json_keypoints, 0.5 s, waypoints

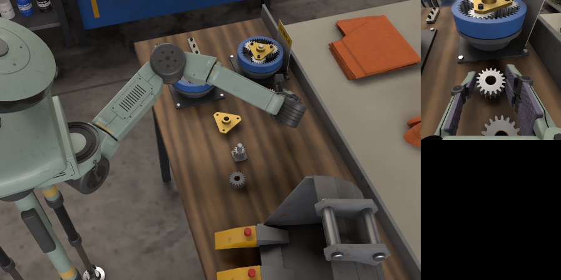R 845 148 30, 17 81 -57, 98 -21 -1, 48. Base. Camera 285 -807 1181, 22 58 -79, 94 -35 0
{"arm": {"points": [823.9, 50.8, 98.2, 811.4, 154.9, 30.6, 877.9, 140.4, 30.2]}, "base": [0.0, 0.0, 0.000]}

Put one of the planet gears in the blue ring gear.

{"arm": {"points": [769.7, 62.8, 164.5, 775.7, 162.3, 91.7, 830.4, 141.2, 90.9]}, "base": [-0.1, 0.2, 0.000]}
